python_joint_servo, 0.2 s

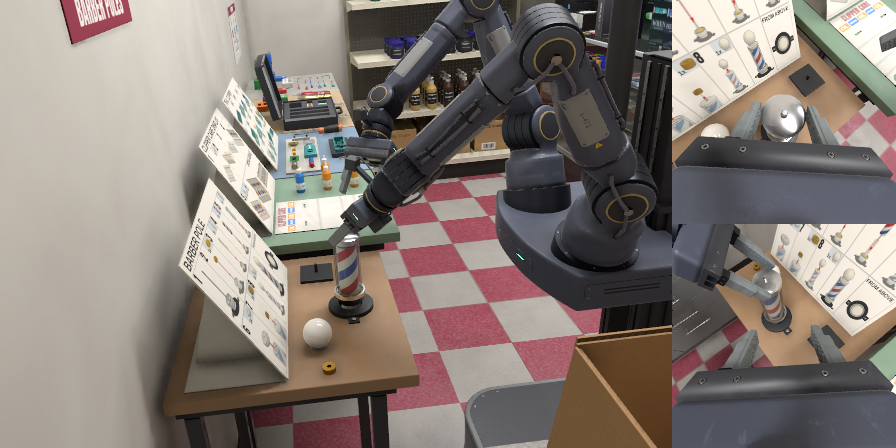R joints -24 25 -21 110 52 30 84, 511 -61 1026, 40 57 -72, 83 -56 0, 69. L joints -11 33 -4 107 52 12 92, 559 61 982, 51 -47 -72, -67 -74 1, 59. Torso joints 532. Base. Camera 628 1132 1504, -4 -91 -42, -99 9 -8
right.servo_j([-0.427, 0.445, -0.371, 1.913, 0.909, 0.517, 1.473])
right.gripper.move(0.069)
left.servo_j([-0.195, 0.579, -0.072, 1.863, 0.909, 0.205, 1.599])
left.gripper.move(0.059)
torso.move(0.532)
base.move(0.000, 0.000, 0.000)

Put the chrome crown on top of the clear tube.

left.servo_j([-0.185, 0.585, -0.064, 1.861, 0.912, 0.200, 1.591])
left.gripper.move(0.051)
